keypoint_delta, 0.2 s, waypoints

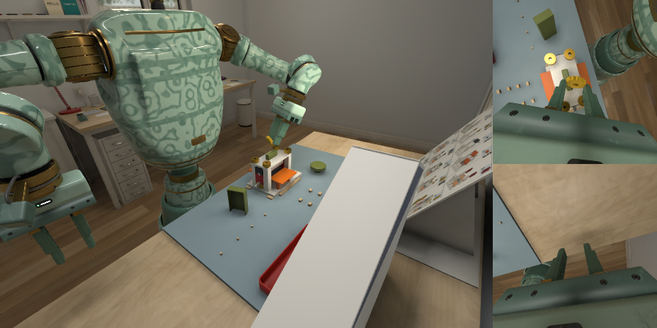R -307 291 270, 0 100 0, -73 0 -69, 34. L 66 290 671, -44 88 -16, -34 0 94, 32. Base. Camera 450, -3 49 87, 100 7 0

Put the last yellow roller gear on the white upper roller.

R500500500 L514504516492493476491493497 B500500500
